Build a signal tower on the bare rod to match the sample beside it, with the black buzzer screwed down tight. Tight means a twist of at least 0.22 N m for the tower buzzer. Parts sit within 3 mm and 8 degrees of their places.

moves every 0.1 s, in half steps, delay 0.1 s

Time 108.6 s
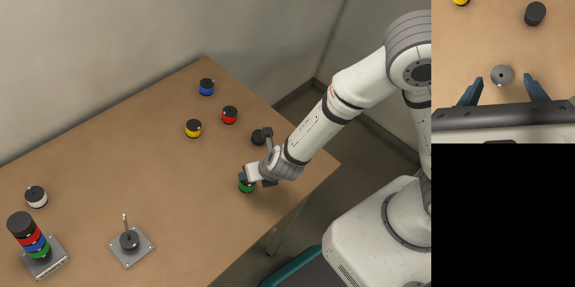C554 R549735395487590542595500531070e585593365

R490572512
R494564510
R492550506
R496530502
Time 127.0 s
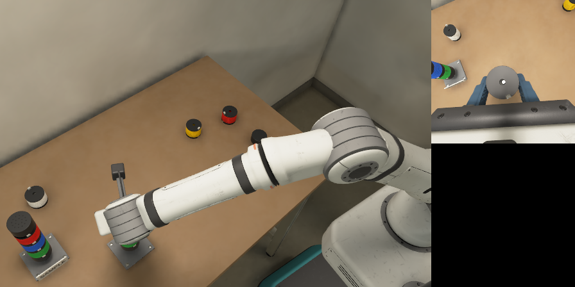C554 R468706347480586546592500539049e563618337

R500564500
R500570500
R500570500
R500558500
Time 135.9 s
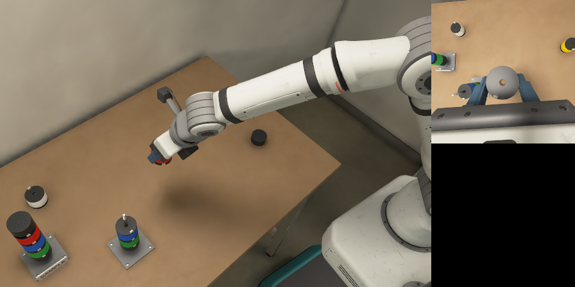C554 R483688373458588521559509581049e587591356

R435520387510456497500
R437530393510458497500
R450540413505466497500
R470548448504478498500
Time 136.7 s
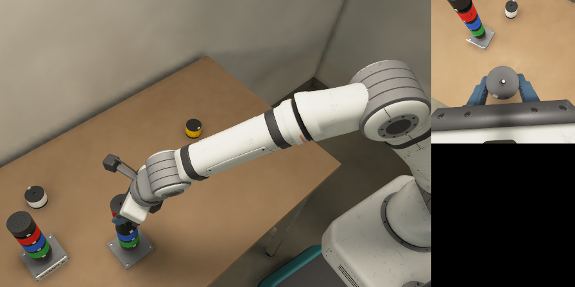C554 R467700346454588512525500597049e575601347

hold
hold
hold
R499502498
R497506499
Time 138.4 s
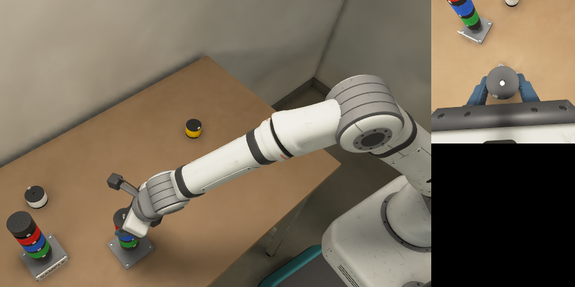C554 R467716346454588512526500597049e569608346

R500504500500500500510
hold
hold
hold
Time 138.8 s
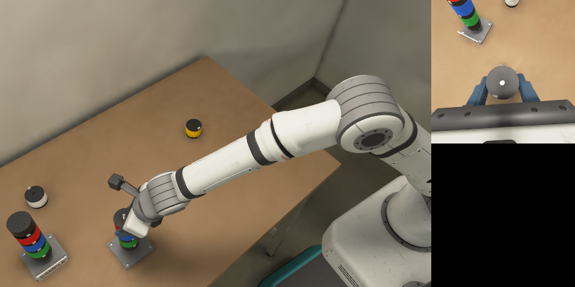C554 R467717346454588512526500597058e568609346

R504496498500500500513
R516482496
R532466493
R557450498497502499500
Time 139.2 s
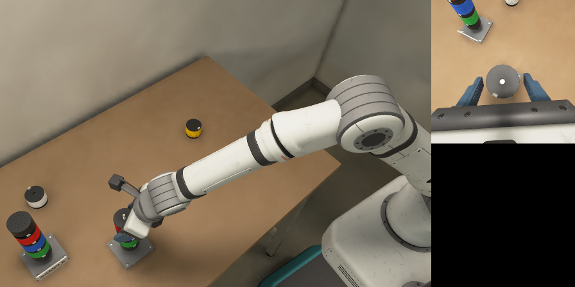C554 R469715346454588512526500597072e571605346

R578444508496506496500
R588458537492512493500
R590478564489516492500
R588496586486520489500
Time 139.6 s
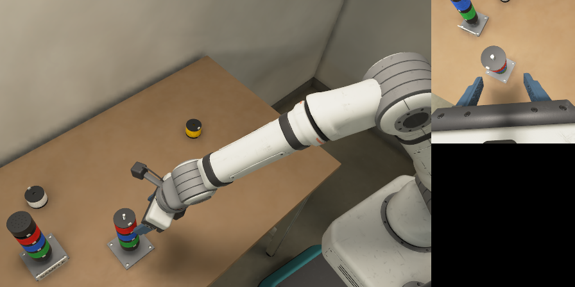C554 R484706350457590511531503595072e584594350

R585504594487522488500
R584508597487524487500
R583510595487524488500
R581510596489524487500
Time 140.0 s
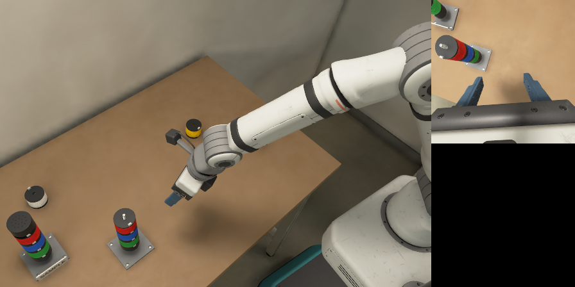C554 R501706369466593508546509589072e591588359

R581514596489524487500
R581516596489524487500
R583520595491524487500
R582522593491524487500
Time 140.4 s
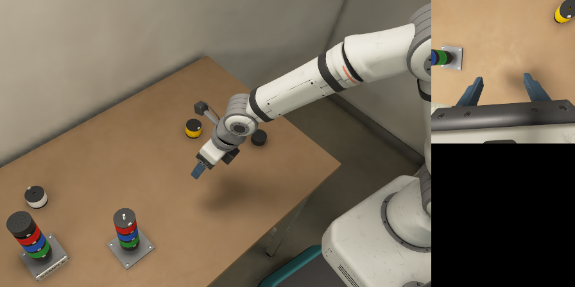C554 R517709389474596506560511579072e596586369

R581524594491524487500
R581526594493524486500
R581530594494524487500
R580534592494524487500
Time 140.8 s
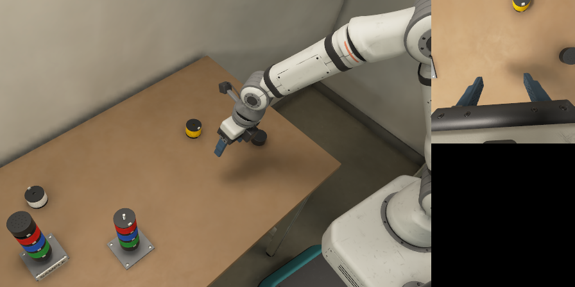C554 R535715410485599503575509565072e599587379

R580534592494524487500
R580534592496524487500
R579536590497524486500
R571544583497522486500
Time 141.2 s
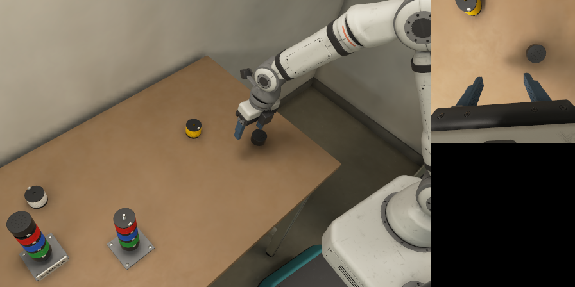C554 R549721427493600501584505553072e600591391

R560552571496518488500
R538556546499512494500
R517548521
R504530504
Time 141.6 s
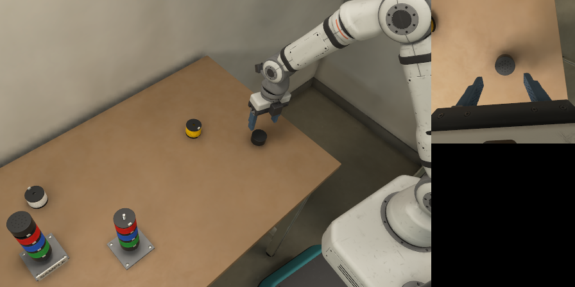C554 R559732440499600499590501543072e598598401

R500514500
hold
R499502498499500498500
hold
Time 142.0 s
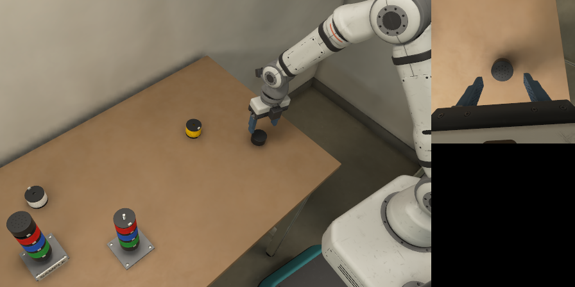C554 R560735440500600500590500544072e597599402

hold
R500498500
hold
hold
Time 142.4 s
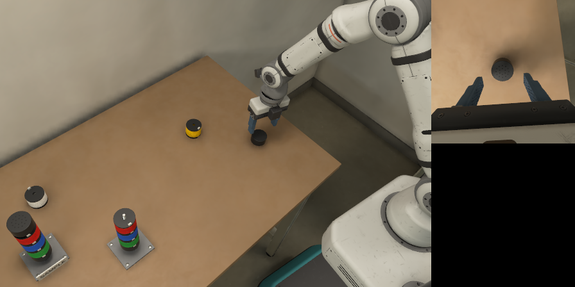C554 R560735440500600500590500544072e597599402

R500498500
hold
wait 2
R500518500500500500495
R500538500
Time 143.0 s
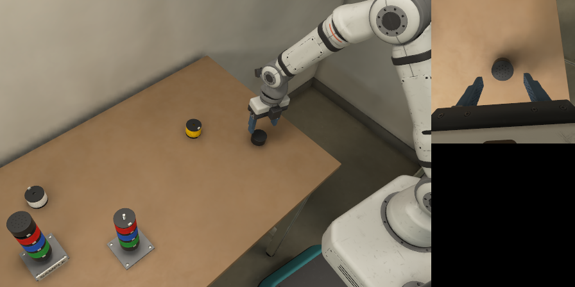C554 R560735440500600500590500544072e597599403

R497558499
R497564499
R499556498
R500540500
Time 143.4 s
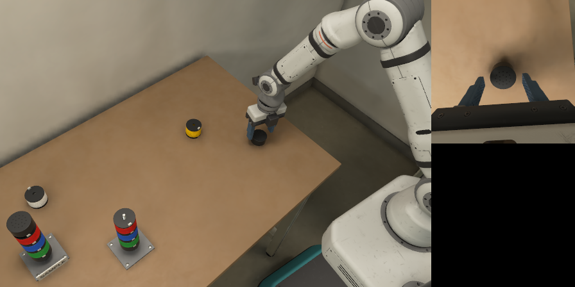C554 R559747439500600499590500544067e592607407

R500520500
R500510500
hold
hold
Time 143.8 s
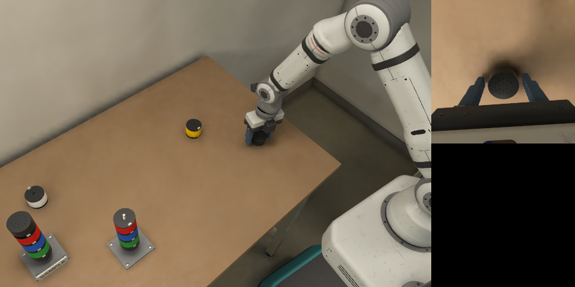C554 R559750439500600500590500544067e590609409

hold
R500498500500500500460
R500498500500500500460
R500500500500500500460
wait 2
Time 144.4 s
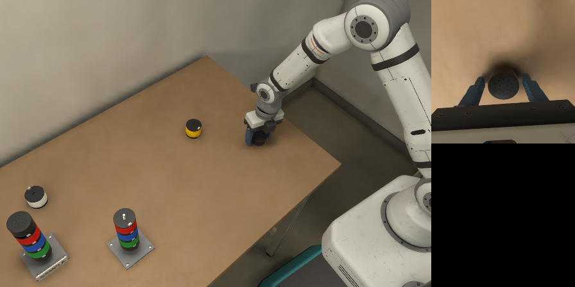C554 R559750440500600500590500544067e590609409

R500498500501500502460
R502498499501500502460
R502500499500500500490
R500486500500500500490
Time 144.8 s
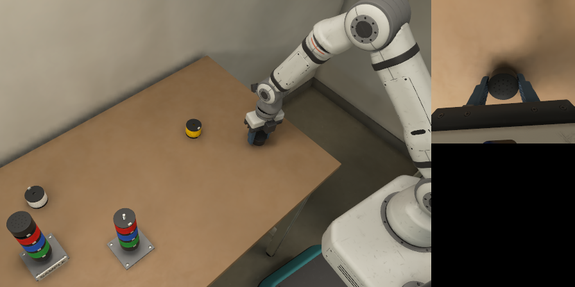C554 R559750439499600500590501543049e591609409

R497462499502500499490
R487434487502496499500
R471416465500490500500
R449416443500484500500
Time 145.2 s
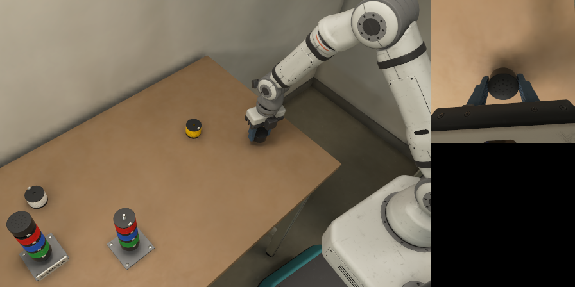C554 R558741438500600501589500545049e594601402

R432428422500480500500
R422440412499478498500
R419444409497476499500
R419446411498476501500
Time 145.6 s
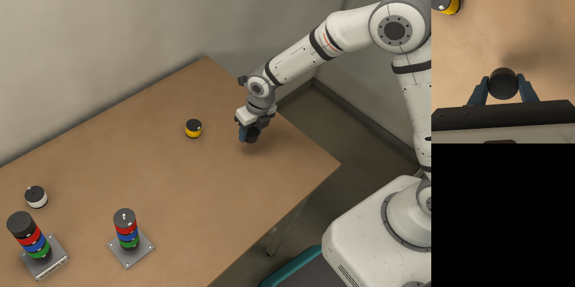C554 R544727422500600501582499557049e592595388

R418446412498476501500
R417448410498476501500
R416450408498476501500
R415452406500476500500
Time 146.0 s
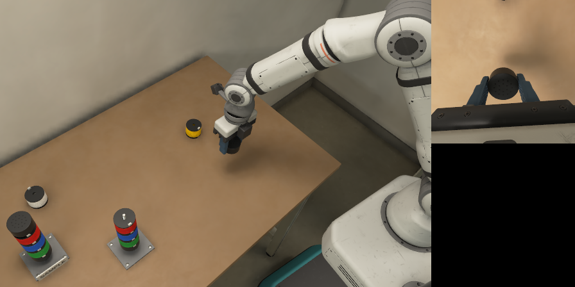C554 R528716403500600500571500570049e589592376

R415456406500476500500
R415458406498474501500
R415462406498474501500
R414464404498474501500
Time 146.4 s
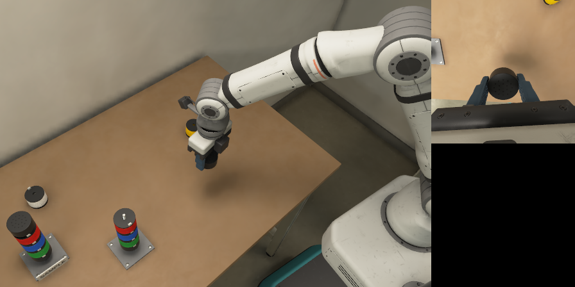C554 R509706382500600500556500583049e584594366

R411468403500476500500
R411468403500476500500
R414470404498474501500
R414472404499474503500
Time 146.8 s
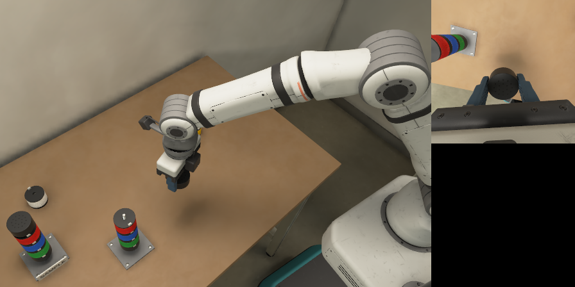C554 R493701364501600500543499590049e575601357

R415472406499476503500
R427486420500480500500
R450508445500484500500
R474522471
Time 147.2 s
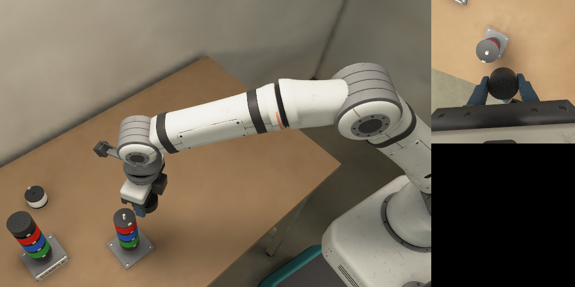C554 R478697346500600500527499596049e566611350

R489516487
R498508496
hold
R501500502
